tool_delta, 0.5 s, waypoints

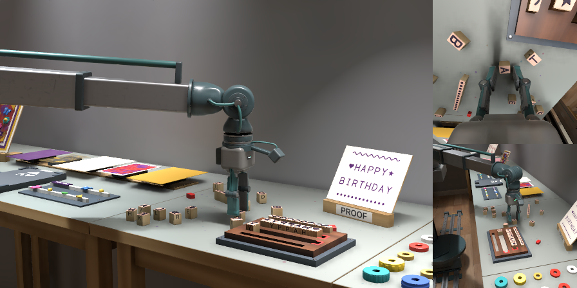R 46 345 1352, 0 100 0, -47 0 -88, 33. Base. Camera 381, 0 15 99, 100 0 0

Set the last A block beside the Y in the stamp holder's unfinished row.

R499500505500500500479
